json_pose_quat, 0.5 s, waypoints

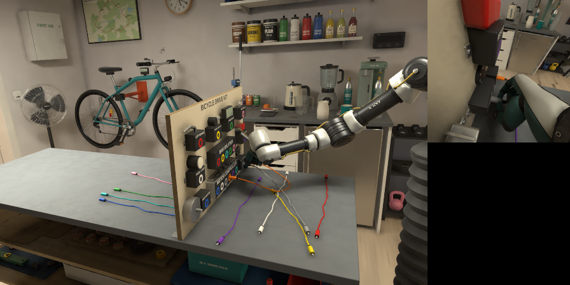R 311 -722 56, 20 -43 -88, -91 -42 0, 0, tips 15 36 105, 18 57 108, 6 45 63, -10 43 57, -22 42 51. Base. Camera 1125 264 560, -52 -80 -29, -83 56 -5
{"arm": {"position": [0.311, -0.722, 0.056], "rotation": [0.132, 0.818, -0.520, 0.208], "gripper": 0.000, "thumb": [0.015, 0.036, 0.105], "index": [0.018, 0.057, 0.108], "middle": [0.006, 0.045, 0.063], "ring": [-0.010, 0.043, 0.057], "little": [-0.022, 0.042, 0.051]}, "base": [0.000, 0.000, 0.000]}

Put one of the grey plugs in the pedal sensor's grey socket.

{"arm": {"position": [0.312, -0.726, 0.059], "rotation": [0.133, 0.819, -0.518, 0.211], "thumb": [0.021, 0.058, 0.091], "index": [0.023, 0.035, 0.092], "ring": [-0.010, 0.043, 0.055]}}
